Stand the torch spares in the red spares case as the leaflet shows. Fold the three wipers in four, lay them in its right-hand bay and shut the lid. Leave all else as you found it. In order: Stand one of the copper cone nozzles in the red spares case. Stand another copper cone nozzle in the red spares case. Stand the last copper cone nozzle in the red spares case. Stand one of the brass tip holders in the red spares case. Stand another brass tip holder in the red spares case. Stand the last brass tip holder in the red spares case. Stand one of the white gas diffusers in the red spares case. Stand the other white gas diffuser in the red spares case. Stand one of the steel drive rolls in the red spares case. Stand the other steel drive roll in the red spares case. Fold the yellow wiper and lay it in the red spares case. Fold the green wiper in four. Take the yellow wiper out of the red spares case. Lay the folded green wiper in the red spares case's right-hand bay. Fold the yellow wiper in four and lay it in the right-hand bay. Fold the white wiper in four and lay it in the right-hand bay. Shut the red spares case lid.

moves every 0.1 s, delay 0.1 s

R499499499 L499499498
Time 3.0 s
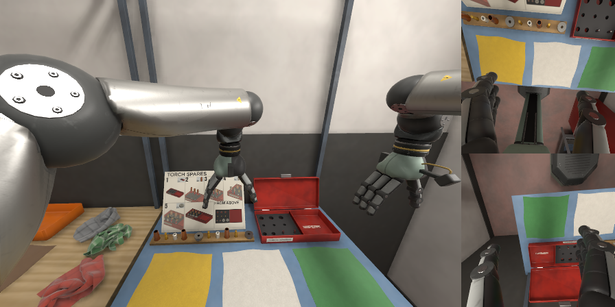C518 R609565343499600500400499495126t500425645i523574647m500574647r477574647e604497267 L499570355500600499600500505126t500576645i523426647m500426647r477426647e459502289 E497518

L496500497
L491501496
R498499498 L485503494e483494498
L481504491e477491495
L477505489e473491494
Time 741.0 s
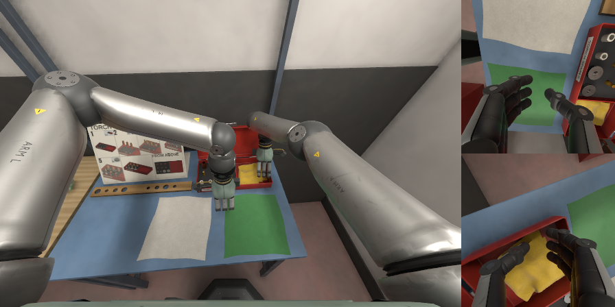C545 R541656373506596471479473406026t500477645i523521646m500521646r477521646e548561321 L494635322500600499490501600020t500520645i523482646m500482646r477482647e428534318 E500545

hold
hold
R501499496
R501499495
hold
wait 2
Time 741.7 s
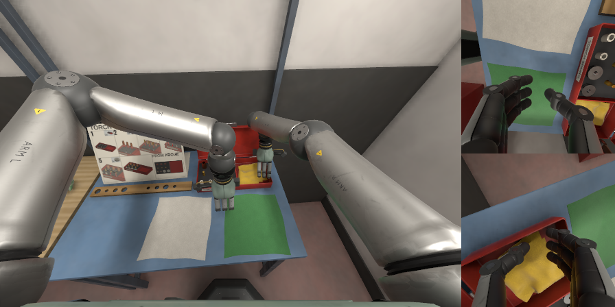C545 R542656373506596471479473406026t500477645i523521646m500521646r477521646e549561322 L494635322500600499490501600020t500520645i523482646m500482646r477482647e428534318 E500545

R500500497
R500502497
R500504496
R500504496e500501500
R500504496
R501504496
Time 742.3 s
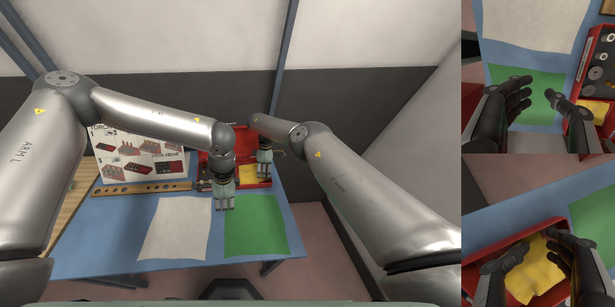C545 R541658372506596471479473406026t500477645i523521646m500521646r477521646e549561322 L494635322500600499490501600020t500520645i523482646m500482646r477482647e428534318 E500545

R500505496
R500504497
R500504497
R500504496
Re495509498
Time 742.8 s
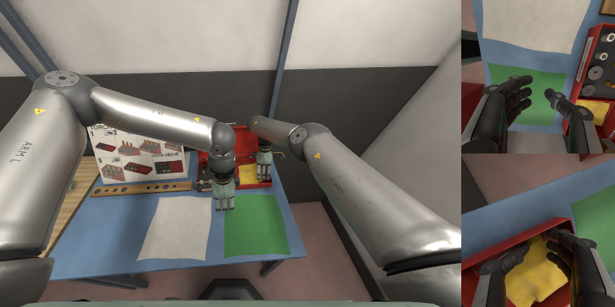C545 R541661372506596471479473406026t500477644i523521646m500521646r477521646e549563321 L494635322500600499490501600020t500520645i523482646m500482646r477482647e428534318 E500545

R500498497e496504499
Rt500499501
hold
hold
hold
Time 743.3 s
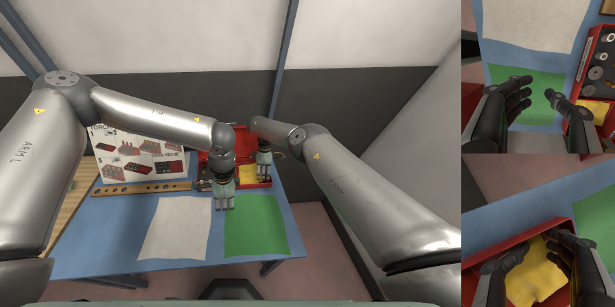C545 R541661372506596471479473406027t500477645i523521646m500521646r477521646e548563321 L494635322500600499490501600020t500520645i523482646m500482646r477482647e428534318 E500545

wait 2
R500500496
R499501496
R497501495
R496501494
R496500495
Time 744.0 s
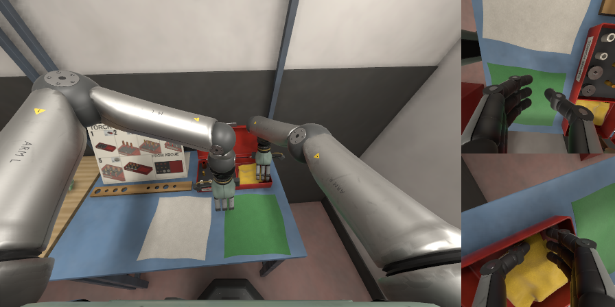C545 R540661372506596472479474406026t500477645i523521646m500521646r477521646e548563322 L494635322500600499490501600020t500520645i523482646m500482646r477482647e428534318 E500545

R496500495
R496501495
R497500494
R496500494t500499500
R497500495
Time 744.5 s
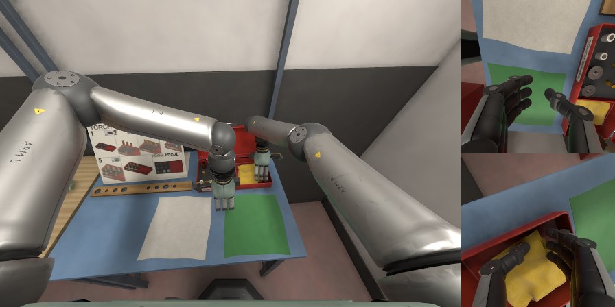C545 R538661371506596472479473406026t500477645i523521646m500521646r477521646e548563321 L494635322500600499490501600020t500520645i523482646m500482646r477482647e428534318 E500545

hold
R499500496
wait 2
R500497497t500501500i500498500m500498500r500498500
R500493497t500505500i500495500m500495500r500495500
R500488498t500509500i500492500r500492500
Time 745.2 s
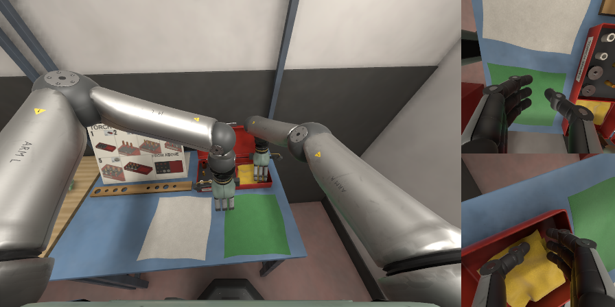C545 R538660371506596471479473406025t500477645i523521646m500520646r477520646e549562322 L494635322500600499490501600020t500520645i523482646m500482646r477482647e428534318 E500545

R500486499t500504500i500496500m500495500r500496500
R499485501502498501500t500504500i500496500m500495500r500496500
R498487503505495502500t500504500i500496500m500495500r500496500
R497488507508493502500t500502500i500499500m500500499r500499500
R495490509509492502500t500505498i500498499m500499499r500498499
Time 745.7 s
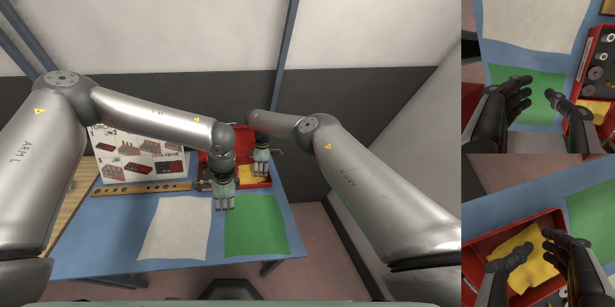C545 R537654373506597477484478404011t500485645i523514646m500513647r477513646e555554322 L494635322500600499490501600020t500520645i523482646m500482646r477482647e428534318 E500545

R494491511509492502500t500502500i500498500m500499500r500499500
R494493511509492502500t500503499i500499500
R494495512510492502500t500505498i500497499m500497499r500497499
R494498513511493503500t500499501i500500501m500500501r500500501
R494500513511494503500t500500501i500500501m500500501r500500501
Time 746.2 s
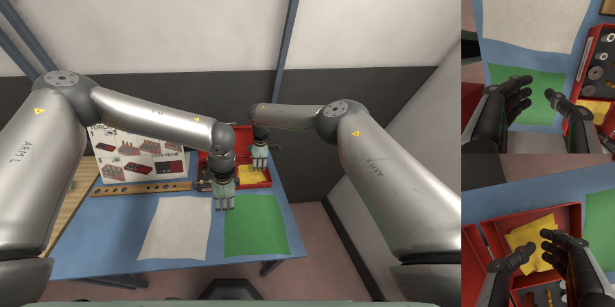C545 R533650381504600495500495400005t500489643i523511646m500512646r477511646e564548322 L494635322500600499490501600020t500520645i523482646m500482646r477482647e428534318 E500545

R495502513511495503500t500502500i500499500m500499500r500499500
R494502512511496503500t500499501i500499500m500499500r500499500
R495502509509497503500
R496501506506498502500
R497501504505498501500
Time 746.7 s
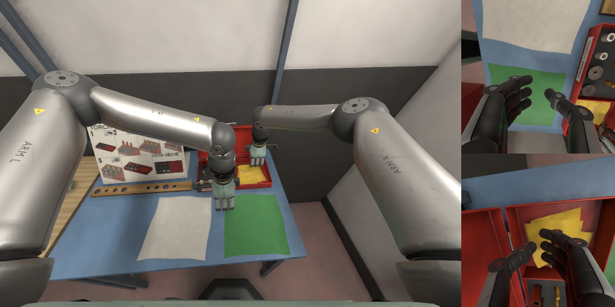C545 R530652388499599514508514401006t500488645i523511647m500511647r477511647e570548322 L494635322500600499490501600020t500520645i523482646m500482646r477482647e427534318 E500545

R499500502
hold
hold
hold
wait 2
R499499500
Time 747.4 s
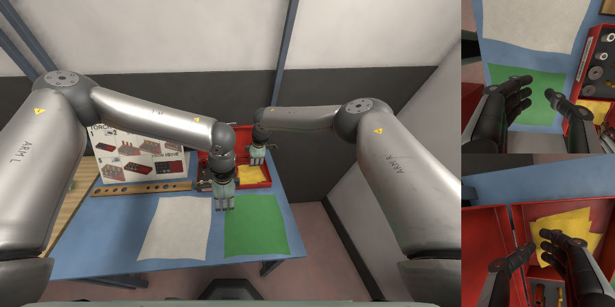C545 R530652389498599517509517402006t500487645i523511647m500511647r477511647e571548322 L494635322500600499490501600020t500520645i523482646m500482646r477482647e427534318 E500545

hold
hold
hold
R500500499
R500503499
R500504498
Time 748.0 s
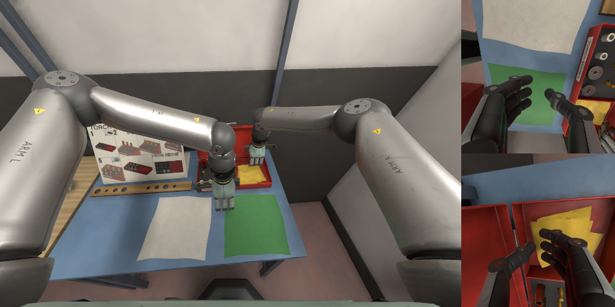C545 R530653390498599517509517402006t500487645i523511647m500511647r477511647e570548322 L494635322500600499490501600020t500520645i523482646m500482646r477482647e427534318 E500545

R500504499
R500504499499500500500
R500505498
R499505498
R500505499
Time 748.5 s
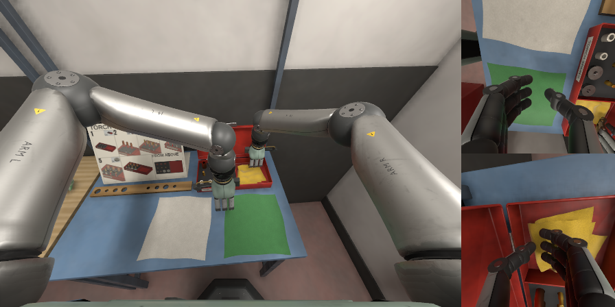C545 R530656389498599516509516402006t500487645i523511647m500511647r477511647e569551322 L494635322500600499490501600020t500520645i523482646m500482646r477482647e427534318 E500545

R500504499
R500504499
R500505499499500500500
R500505498
R499504498
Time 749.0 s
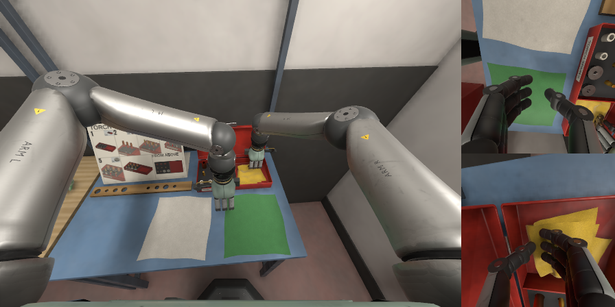C545 R530659389498599515509515401006t500487645i523511647m500511647r477511647e567553322 L494635322500600499490501600020t500520645i523482646m500482646r477482647e427534318 E500545

R500504498
R500505499
R500505499499500499500
R499503498
Ri500501500
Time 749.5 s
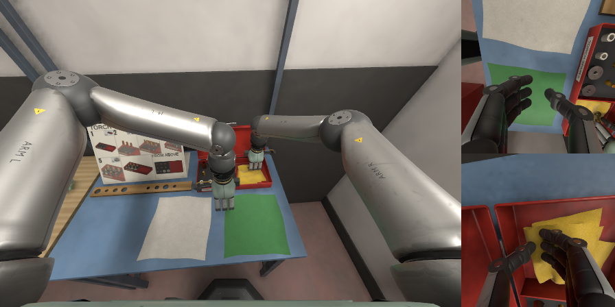C545 R529662390499599514509514401006t500487645i523510646m500511647r477511647e565555322 L494635322500600499490501600020t500520645i523482646m500482646r477482647e427534318 E500545

Rr500501500
hold
Ri500502501
R500498499t500496500i500506501m500504500r500505500 Lt500503500i500497500m500497500r500497500
R500494499t500493500i500510501m500509500r500509500 L500499497
R500488498t500490500i500514500m500511500r500511500 L500500496r500497500
R501483498i500509500m500508500r500507500 L501501495501501500500
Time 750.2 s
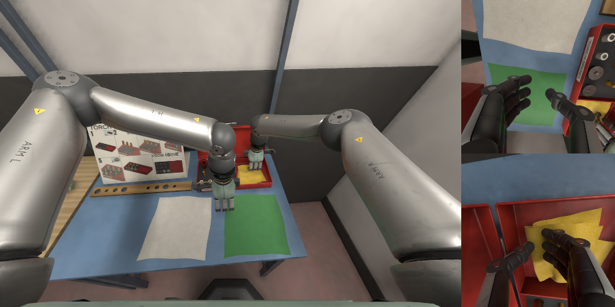C545 R529659389499599514509514401017t500482645i523518647m500518646r477518646e566553322 L494635322500600499490501600025t500522645i523480647m500479646r477480647e428534318 E500545

R501479496t500495500i500503500m500504500 L502503495
R501475493500500501500m500501500 L502505496
R503474487 L502506496
R505477478498500500500i500499500 L502507496500501500500
R507482471496500499500 L503508496
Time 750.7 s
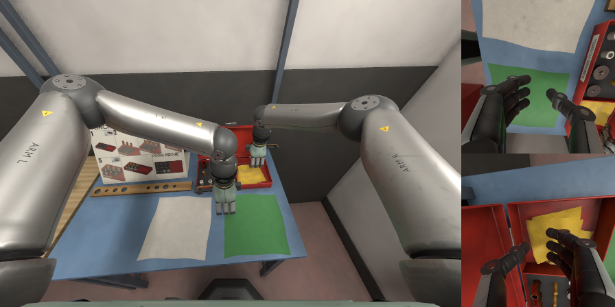C545 R531647384498599513509513401026t500477645i523522647m500521646r477521646e574544321 L495639320500600500492500600026t500523645i523479647m500479646r477479647e429536319 E500545

R508487467495500500500 L503508496
R509491465496500500500 L503509496
R509495464496500500500 L503509496500501500500
R508497464496500500500e518492493 L503508496
R509500464497500499500e517494493 L503508496
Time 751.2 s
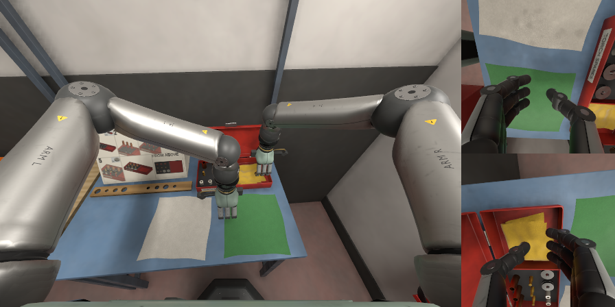C545 R535643365499600506509506401026t500477645i523521647m500521646r477521646e587538317 L497644318500600500493500600026t500523645i523479647m500479646r477479647e432540320 E500545

R509502464498501499500 L502508496500501500500
R509504464498501500500 L502508495
R509504465498500500500 L502508496
R510505465498500500500 L502509497501501500500
R510506464498501500500 L502509497
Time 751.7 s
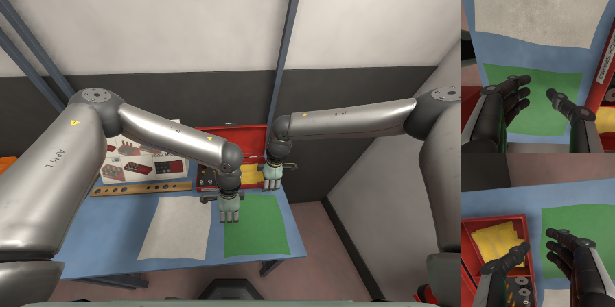C545 R541646346499600503508503400026t500477645i523521647m500521646r477521646e598538312 L498649317500600500494500600026t500523645i523479647m500479646r477479647e434543321 E500545

R509506464498501500500 L502509496
R508507464498501500500e513503493 L501509497
R508509465498501500500 L500509497
R507511469 L500508497
R506513472 L500507498
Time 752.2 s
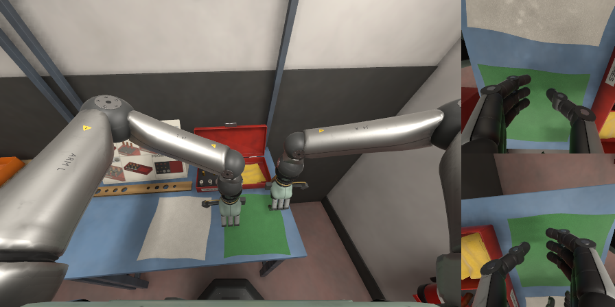C545 R546651328499600501507501400026t500477645i523521647m500521646r477521646e607541308 L499654316500600500494500600026t500523645i523479647m500479646r477479647e436547322 E500545

R505512477 L500506498
R504511481 L500506498
R503509486 L500504498
R501507489 L500503499
R500504492500501500500
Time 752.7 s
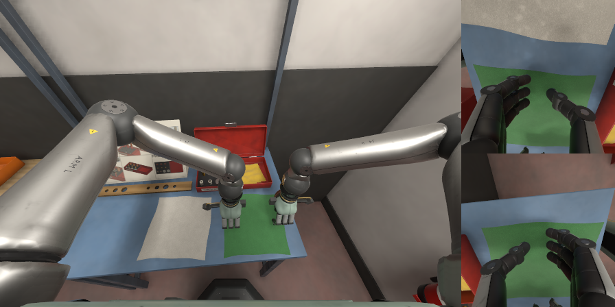C545 R549657319499600500507501400026t500477645i523521647m500521646r477521646e610546306 L500657316500600500494500600026t500523645i523479647m500479646r477479647e437549322 E500545

L499500499
hold
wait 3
R499499500
hold
hold
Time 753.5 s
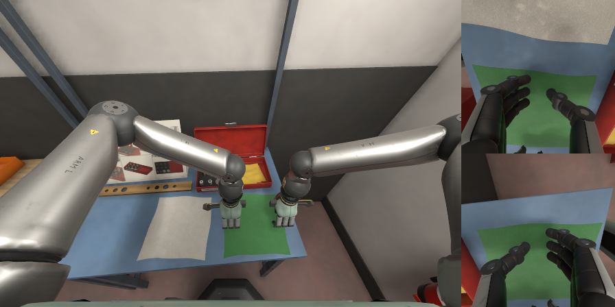C545 R549657318499600500506501400026t500477645i523521647m500521646r477521646e610546306 L500657315500600500494500600026t500523645i523479647m500479646r477479647e437550322 E500545

hold
R499501499 L499502498
R499504499 L499504498
R500506499 L500506499
R500507499499499499500 L500507499
R500507499e501510501 L499508498
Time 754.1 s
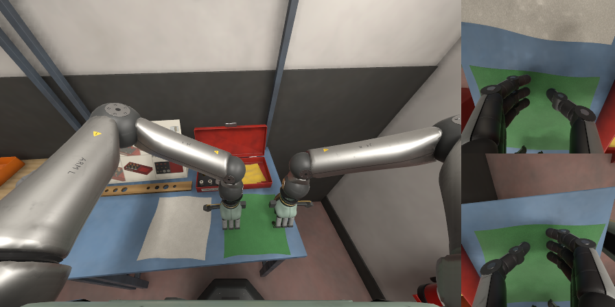C545 R549660318500600500506500400026t500477645i523521647m500521646r477521646e609548307 L500660315500600500494500600026t500523645i523479647m500479646r477479647e438552322 E500545

R500507498e501513500 L499508498500499499500
R501506498e500510500 L500507498
R500504499 L500505499
hold
hold
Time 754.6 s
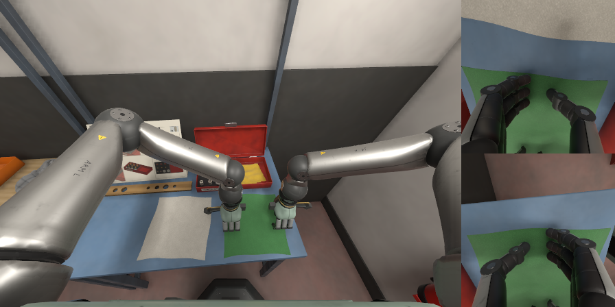C545 R549663318500600499507499400026t500477645i523521647m500521646r477521646e610552307 L500663315500600500493500600026t500523645i523479647m500479646r477479647e438554322 E500545

hold
R500500499 L499500499
R500501499 L499501499
R499502499 L499502499
R499502499 L499502499
R499502498 L499502498
hold
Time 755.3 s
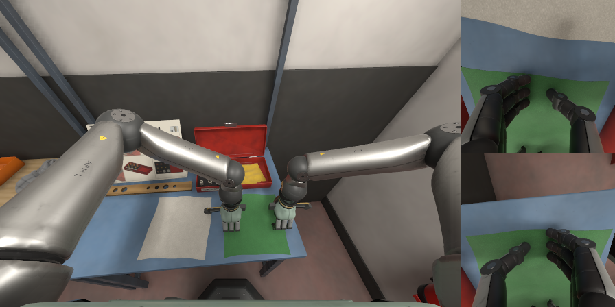C545 R550664318500600500507500400026t500478645i523521647m500521646r477521646e610552307 L500664315500600500493500600026t500523645i523479646m500479646r477479647e438555322 E500545

L499503499
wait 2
Rt500503500i500497500m500497500r500497500 L499502499t500496500i500503500m500503500r500503500
Rt500505500i500495500m500495500r500496500 Lt500495500i500504500m500504500r500505500
Lt500495500
Rt500504500i500496500m500496500r500496500 Lt500495500i500504500m500504500r500504500
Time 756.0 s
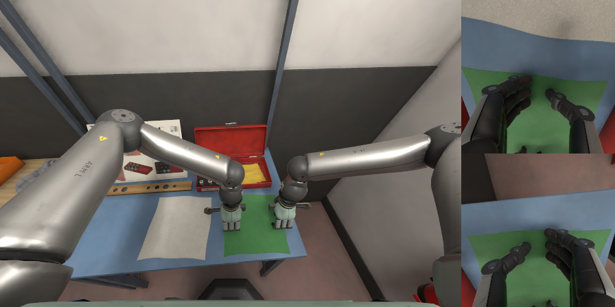C545 R549664318500600500507500400019t500481645i523517646m500518646r477518646e610552307 L500664315501600500494500600019t500519645i523483646m500482646r477483646e438555322 E500545

Rt500504500i500496500m500496500r500496500 Lt500495500i500504500m500504500r500504500
Rt500504500i500496500m500496500r500496500 Lt500495500m500504500r500504500
Rt500504500i500496500m500496500r500496500 Lt500496500i500504500m500504500r500504500
Rt500504500i500496500m500496500r500496500 Lt500496500i500504500m500504500r500504500
Ri500496500m500496500r500496500 Lt500496500m500504500r500504500
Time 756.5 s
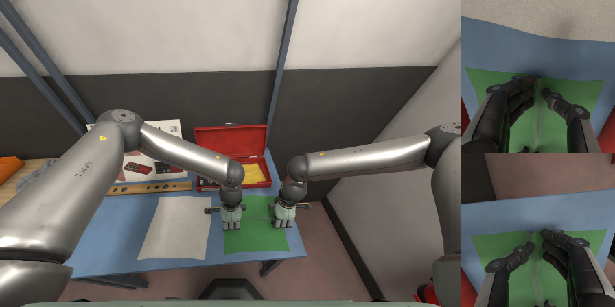C545 R549664318500600500507500400009t500486644i523512646m500513646r477513646e610552307 L500664315501600500494500600008t500513644i523488646m500488646r477488646e438555322 E500545

Rt500504500i500496500m500496500r500496500 Lt500496500i500504500m500504500r500504500
Ri500496501m500496501r500496501 Lt500496501i500504501m500504501r500504501
Rt500503501i500496501m500496501r500496501 Lt500496501m500504501r500504501
Rt500503500i500496500m500496500r500496500 Lt500496500i500504500m500504500r500504500
Rt500504501i500495500m500495500r500495500 Lt500495500i500505500m500506500r500506500
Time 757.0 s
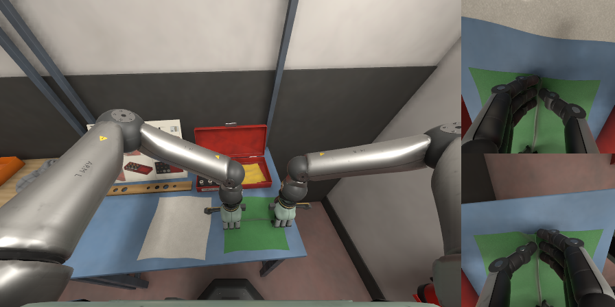C545 R549664318500600499507499400001t500490645i523506647m500508647r477507647e610552307 L500664315501600500494500600000t500509645i523492647m500492647r477493647e438555322 E500545

Rt500505500i500495500m500494500r500495500 Lt500499500i500506500m500506500r500506500
Ri500495500m500499500r500495500 Lm500502500r500505500
Rt500502499i500499500m500497499r500499500 L498503499t500496498i500501499m500503498r500502499
Rt500508497i500497499m500494498r500497499 Lt500491496i500503498m500506497r500503498
R500502499t500512494i500495497m500491496r500495497 L498502499t500486494i500505497m500508497r500505497
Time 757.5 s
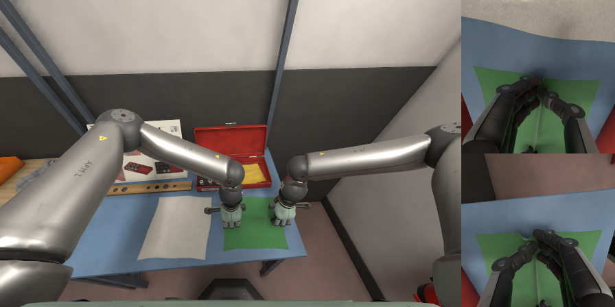C545 R549663319500600500507500400000t500491645i523501647m500508647r477503647e610552307 L500664315501600500494500600000t500509645i523496647m500492647r477498647e438555322 E500545

Rt500515493i500494497m500489496r500493497 Lt500484493i500507497m500510497r500507497
R500501499 Lm500510496
hold
R500502499 Li500502499m500511496
hold
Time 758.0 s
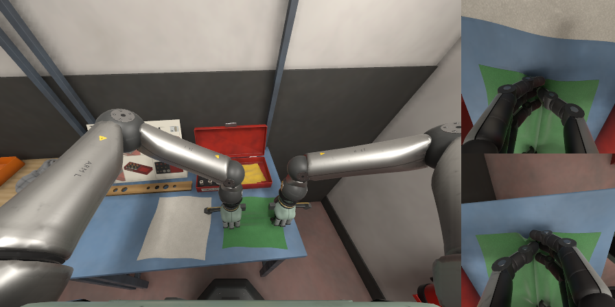C545 R549664319500600500507500400000t500492645i523496644m500508647r477500646e610552307 L500664315501600500494500600000t500508645i523502644m500491647r477500646e438554322 E500545

L498503499
hold
hold
L498502498
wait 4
R500499499t500512494m500490496r500497498 L498500499t500486494m500511497r500504498
R500497499t500512495i500501501m500490497 L498497499t500487494i500499500m500510497
R500493499t500511495r500498499 L498493499t500488494r500503498
R500489498 L498490499500500501500
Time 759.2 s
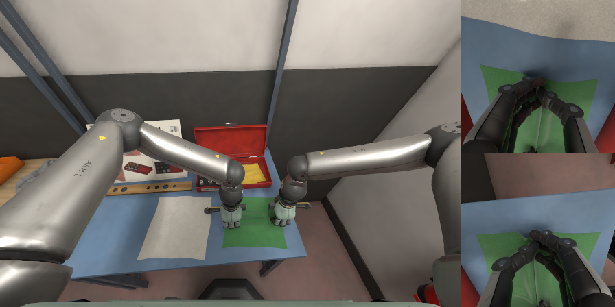C545 R549663318500600499507499400000t500493645i523496644m500509648r477500645e610551306 L500663315501600500494500600000t500507645i523502644m500491648r477500646e437553322 E500545

R500486498t500510495i500501500m500490496 L499487498t500489495m500510496
R500484499 L499484498t500490495
R500482499501501499500t500509496 L498482499r500503499
R499481499 L498480499
R498480499r500498499 L498480499
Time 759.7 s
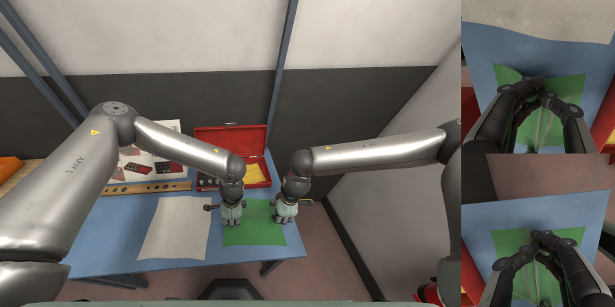C545 R549655318500600500506500400000t500493645i523497644m500509648r477500646e611546305 L500655315500600500494500600000t500507645i523501644m500491648r477500646e436548322 E500545

R498480498 L497480498
R498480497 L497480497
R498480498500499500500m500491497 L497480496499499500500
R496480497e500486498 L496480496
R496481496e498486499 L495481495e496484497
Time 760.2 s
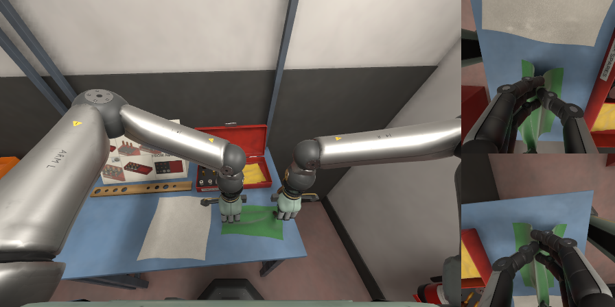C545 R548644317500600501507501400000t500493645i523497644m500509648r477500646e612540304 L499644314500600500493500600000t500507645i523501644m500491648r477500646e434541321 E500545

R495482493 L494482493e497479496
R494483491 L494483490i500500501m500509497e497477495
R493484489499499500500 L493485487499499500500e496482495
R493486486 L492488485
R492490485499500500500 L492490484499499500500
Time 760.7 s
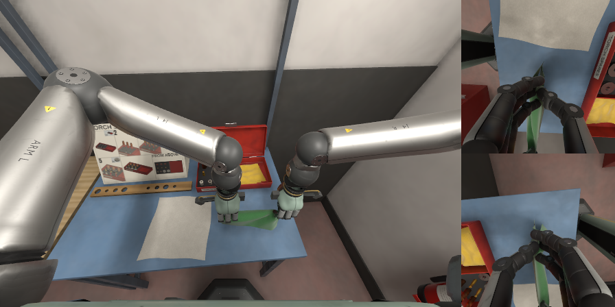C545 R545635313500600500508500400000t500493645i523497644m500509648r477500645e611534303 L496635309500600499492501600000t500507645i523501645m500491648r477500646e431531318 E500545

R492492484498500499500 L492492484498499500500
R492493484 L492493484
R492493486499499500500 L492494485
R494494487 L494495487499500500500
R495496489499500500500 L495495489
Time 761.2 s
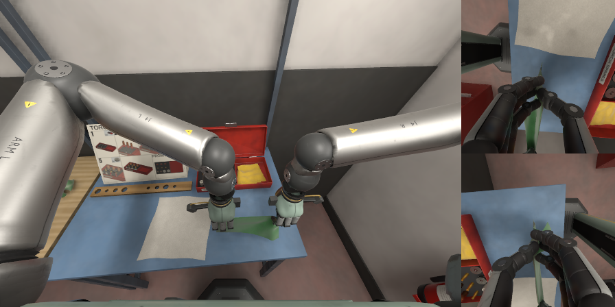C545 R542631305501600498509498400000t500493645i523497644m500509648r477500645e609532304 L493632301500600497491503600000t500507645i523501645m500491648r477500646e428530317 E500545

R496497492499500500500 L496496492
R497497494 L497498494
L498499496
hold
hold
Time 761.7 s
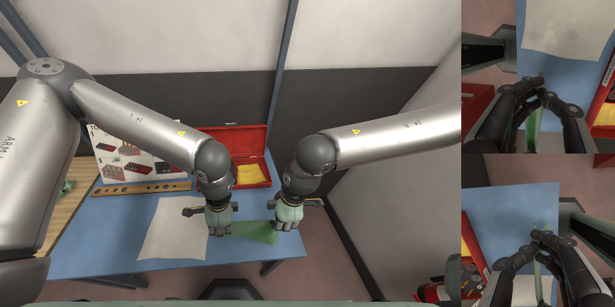C545 R541630302501600497509497400000t500493645i523497644m500509648r477500645e608531305 L492630298500600496491504600000t500507645i523501645m500490648r477500646e428529317 E500545

hold
hold
hold
hold
hold
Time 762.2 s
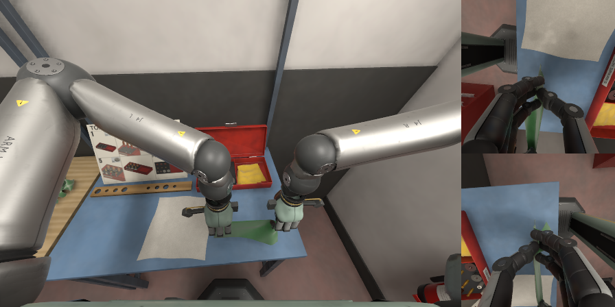C545 R540630303501600497509497400000t500493645i523497644m500509648r477500645e608531305 L492630298500600496491504600000t500507645i523501645m500490648r477500646e427529317 E500545

hold
hold
hold
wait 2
R499501499499500500500 L499501500499499500500
R499503500498500500500 L499503500498499500500
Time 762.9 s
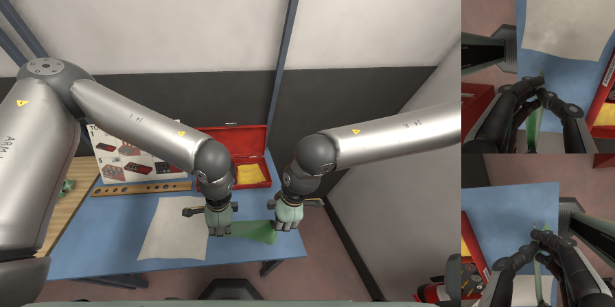C545 R540630303501600496509496400000t500493645i523497644m500509648r477500645e608532305 L492631298500600496491504599000t500507645i523501645m500490648r477500646e427529317 E500545

R499505501496500500500 L499505501496500500500
R499505502495500500500 L499506502496500499500
R499506504495500499500 L499506503496500499500
R499507505496500499500 L499507505495500499500
R499507507496500500500 L498507507496499499500
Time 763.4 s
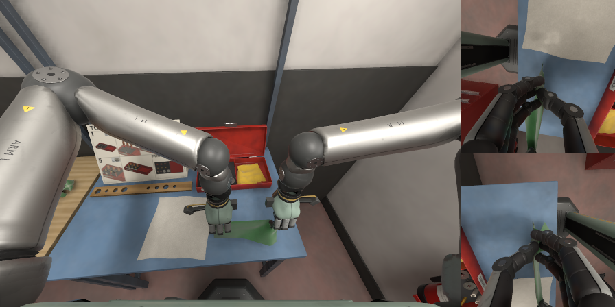C545 R540634304501599488509488401000t500493645i523497644m500509648r477500645e606535307 L492634300501599487491513599000t500507645i523501645m500490648r477500646e425534318 E500545

R499506510496500500500 L498506510497499500500
R499506512497500500500e494501504 L498506511497500500500
R499506512497500499500 L498507512496500500500t500491496
R499506512497500499500 L498507512496500500500
R499508512497500500500 L498507513497500499500
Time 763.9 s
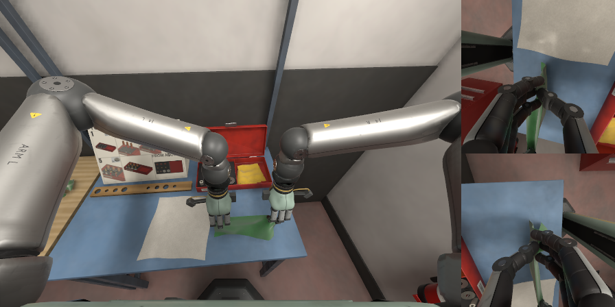C545 R540637311502598481509481402000t500493645i523497644m500509648r477500645e603536309 L491638307501598480490520598000t500507645i523501645m500490648r477500646e423537318 E500545

R499509512497500500500 L498508512497500499500e499505501
R499508512496500499500 L498508511496500500500e503503501
R499508512496500499500 L498508511497500500500
R499508511497500500500 L498509512497500500500
R499509511497500500500 L498509511496500500500
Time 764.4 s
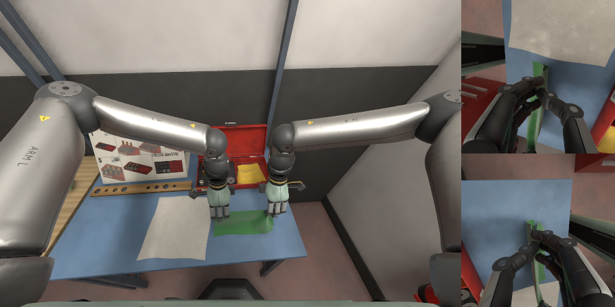C545 R539642318502596474509473404000t500493645i523497644m500509648r477500645e599539312 L490642313502596474491526596000t500507645i523501645m500490648r477500646e424539319 E500545

R499509511497500499500 L498509511497500499500
R499509511497500499500 L498509511497500499500
R499510511497500500500 L497510510497500500500
R499510510497500500500 L498510510497500500500
R500510510497500499500 L499510510497500500500
